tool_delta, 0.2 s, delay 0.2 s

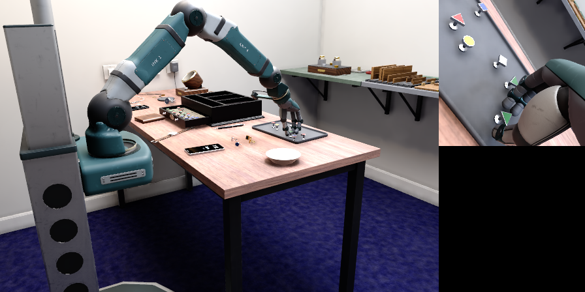R 251 392 1337, 6 99 -11, 74 3 67, 25, tips 15 27 125, 21 67 125, 5 66 126. Base. Camera 419, -1 31 95, 100 3 0

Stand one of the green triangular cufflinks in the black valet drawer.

R500500500500500500488t500506500i500495500m500493500 B500500500
